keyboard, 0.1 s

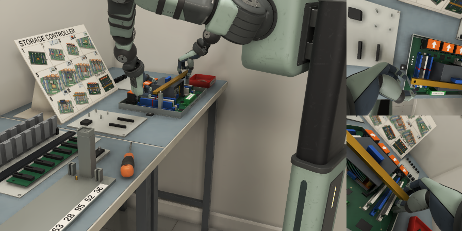R 59 412 1539, -2 100 -1, -90 -1 43, 6, tips 13 31 104, 20 49 105, 5 49 106, -8 34 56. L -64 386 1271, 67 34 66, 35 -93 13, 19, tips 13 -17 104, 13 -62 105, 6 -37 62, -8 -34 55. Base. Camera 481, 1 36 93, 100 -2 0

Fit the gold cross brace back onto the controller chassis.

R> x1 L> r2 w1 k1 e2 j3
